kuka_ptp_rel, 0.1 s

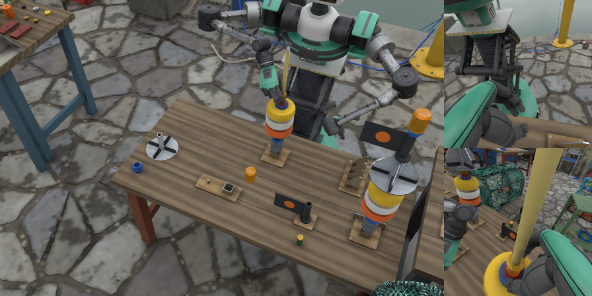R joints 110 52 -88 124 79 -55 71, 461 -6 378, -13 43 -89, 96 29 -1, 38, tips 15 20 124, 24 72 125, 7 72 126, -10 41 61, -22 40 56. L joints 97 49 -106 95 116 -104 -96, 370 256 186, -22 41 -89, 87 49 1, 18, tips 15 -30 124, 23 -63 125, 6 -64 125, -10 -40 66, -21 -39 60. Torso joints 191. Base. Camera 1692 352 1523, -58 -30 -76, -44 90 -2

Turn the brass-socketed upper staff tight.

R: PTP_REL {A1 -2.23, A2 -1.52, A3 2.00, A4 -4.77, A5 9.07, A6 -1.16, A7 -14.95}
R: GRIP(36.5)
L: GRIP(18.0)
